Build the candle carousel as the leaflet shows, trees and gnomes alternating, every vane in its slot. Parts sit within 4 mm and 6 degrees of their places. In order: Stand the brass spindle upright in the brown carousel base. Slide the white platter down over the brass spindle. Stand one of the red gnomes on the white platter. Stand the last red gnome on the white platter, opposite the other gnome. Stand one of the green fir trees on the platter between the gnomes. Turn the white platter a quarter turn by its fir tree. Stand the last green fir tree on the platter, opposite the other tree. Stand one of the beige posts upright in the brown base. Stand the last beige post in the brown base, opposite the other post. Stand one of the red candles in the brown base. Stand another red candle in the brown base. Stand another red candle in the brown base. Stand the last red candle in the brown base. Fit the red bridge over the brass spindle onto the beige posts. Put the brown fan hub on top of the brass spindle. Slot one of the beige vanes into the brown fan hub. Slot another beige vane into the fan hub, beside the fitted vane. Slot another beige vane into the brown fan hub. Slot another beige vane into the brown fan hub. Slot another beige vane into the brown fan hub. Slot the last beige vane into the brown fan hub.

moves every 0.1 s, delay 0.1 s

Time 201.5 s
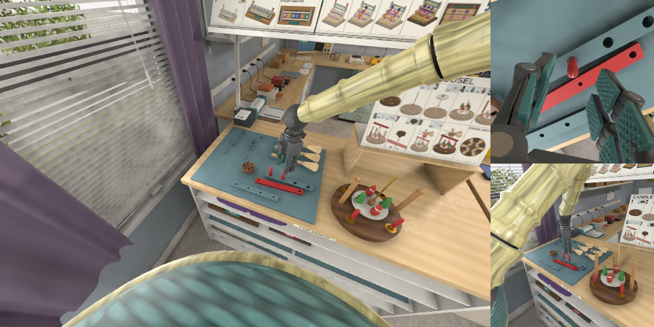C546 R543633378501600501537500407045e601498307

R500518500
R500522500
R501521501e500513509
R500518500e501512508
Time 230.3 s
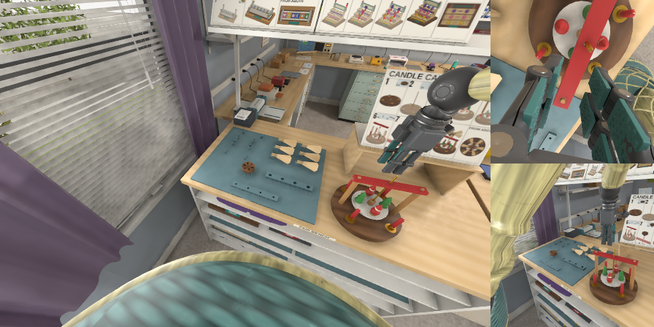C546 R611596343501600501483501401030e637480240

R452511522500486500540e484502538
R452514521500486500540e484504539
R452516521500486501540e483505540
R452517521501486501539e482506540
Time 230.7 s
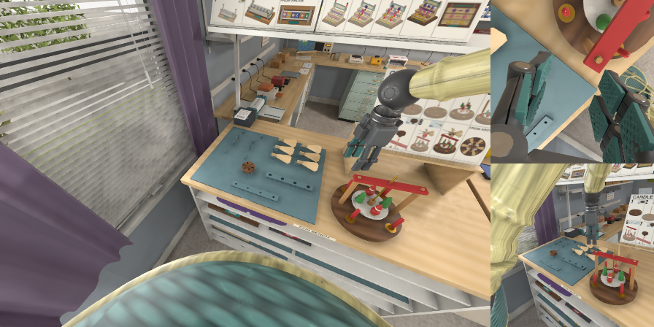C546 R590600353501600500504500400064e630479256

R453518521501486501500e481508540
R453518521500486501500e480510540
R453518521500486501500e479512540
R453518521501486500500e478513539
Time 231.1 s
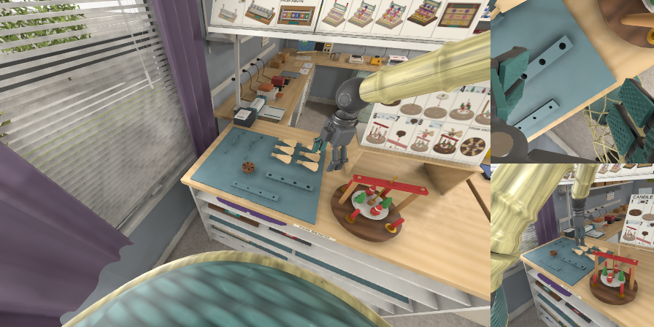C546 R570608362501600500525500403090e621482274

R454519521501486500500e477514538
R454519521501487501500e476515537
R453519521501487501500e475516536
R453518521501486501500e474518535
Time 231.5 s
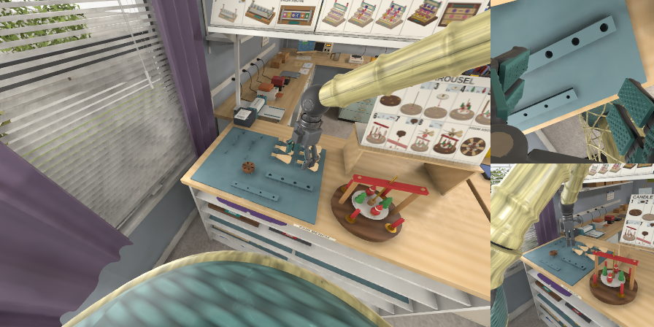C546 R550616371501600501544500410090e610488291

R453518521501486501500e473520535
R454519521501486500500e472521533
R454519521501486500500e471523533
R453519521500486501500e471524531
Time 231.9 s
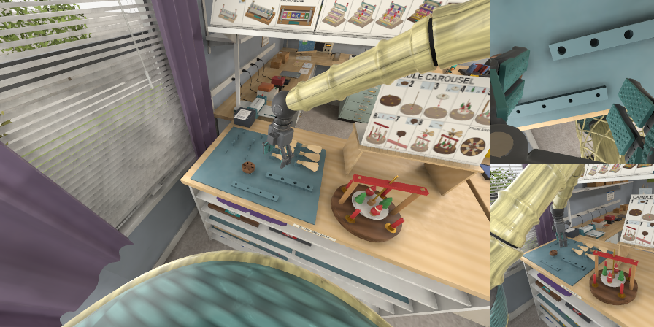C546 R530624380501600501562500421090e598496306

R455519521500486501500e470524529
R458519519501487500500e472524526
R463518517501489500500
R472514513501494501500
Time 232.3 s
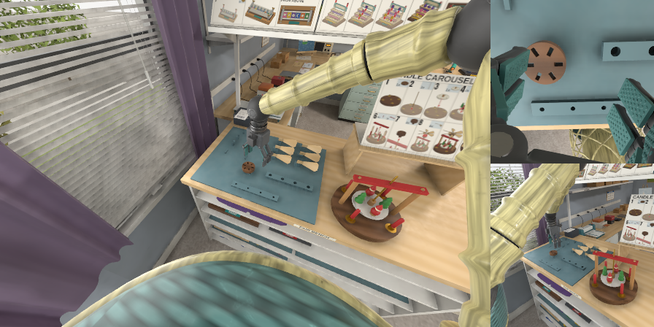C546 R511632389501600500576500435090e585507319

R481510509501498501500
R491505505
hold
hold
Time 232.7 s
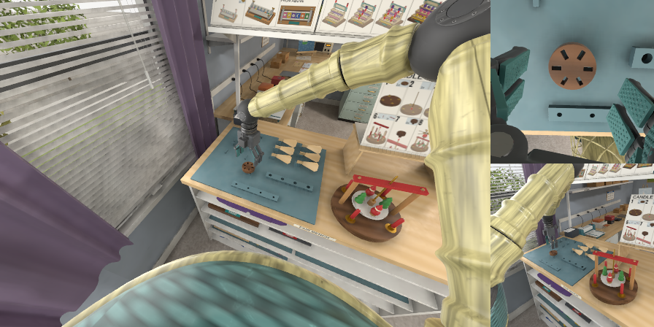C546 R504636392500600501579501438090e578512324

hold
R500500500
hold
R500505500500499500495
R500515500e499509505
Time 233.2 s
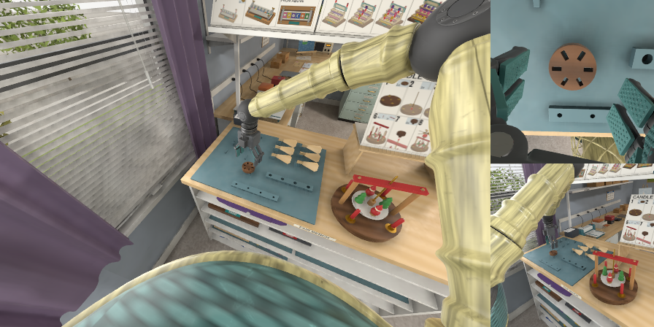C546 R504636392500600501578501438090e578512324

R500522500e498513507
R500524500e497513507
R500522500e496512507
R500518500e497510506
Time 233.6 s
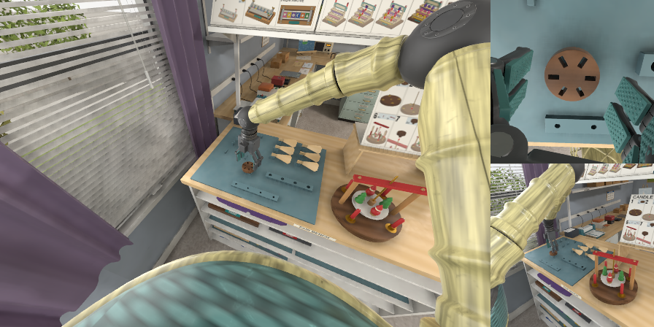C546 R504644392500600501579501439085e577517327

R500514500e497507504
R500509500e498504502
R500505500e499502501
Re500501501
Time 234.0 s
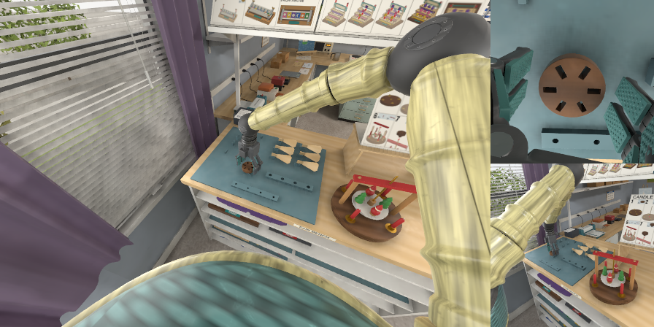C546 R504650392500600501579501439085e576520329

hold
hold
R500500499500500500465
hold
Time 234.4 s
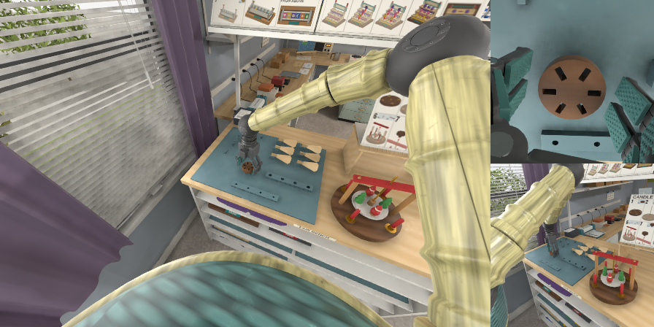C546 R504651393500600501579501439085e576521329

hold
hold
hold
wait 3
R500490500
